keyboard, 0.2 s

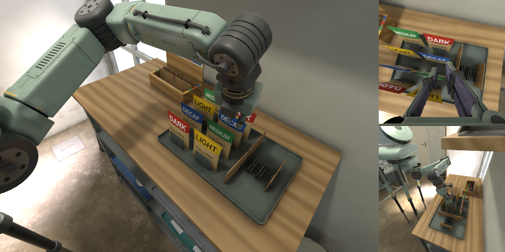R 132 328 361, 23 90 37, 85 0 -53, 18. Base. Camera 502, 1 71 71, 100 -2 0

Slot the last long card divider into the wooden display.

> d15 f9 s32 e7
